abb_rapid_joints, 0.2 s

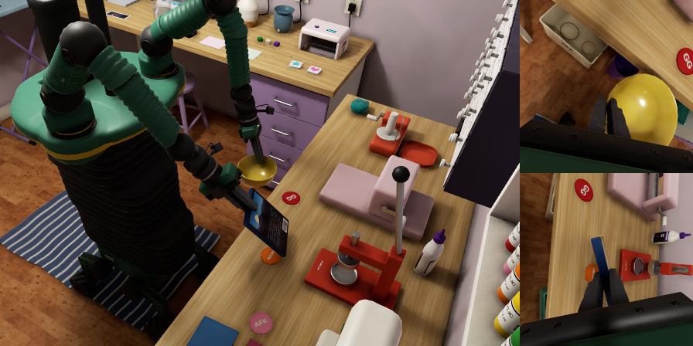R joints 19 38 24 115 156 11 -93, 621 -121 1014, 63 27 -73, 67 29 69, 13. L joints 3 46 -6 129 146 21 51, 471 222 868, 39 -9 -92, 33 -91 23, 7. Torso joints 724. Base. Camera 992 -815 1868, -33 66 -68, 87 49 5
T_ROB_R: MoveAbsJ [19.3,37.8,24.1,114.9,156.0,10.7,-93.0], vmax, fine, tool0;
T_ROB_R: g_MoveTo 13.1;
T_ROB_L: MoveAbsJ [3.0,46.1,-6.0,129.2,145.7,21.3,50.7], vmax, fine, tool0;
T_ROB_L: g_MoveTo 6.6;
Set_torso [723.6];
Set_base [0.0,0.0,0.0];

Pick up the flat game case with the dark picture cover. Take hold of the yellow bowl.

T_ROB_R: MoveAbsJ [5.7,36.3,17.7,110.1,157.2,3.1,-85.3], vmax, fine, tool0;
T_ROB_R: g_MoveTo 0.0;
T_ROB_L: MoveAbsJ [-0.8,52.7,-8.3,127.1,149.4,26.1,49.9], vmax, fine, tool0;
T_ROB_L: g_MoveTo 0.0;
Set_base [0.1,0.1,0.0];
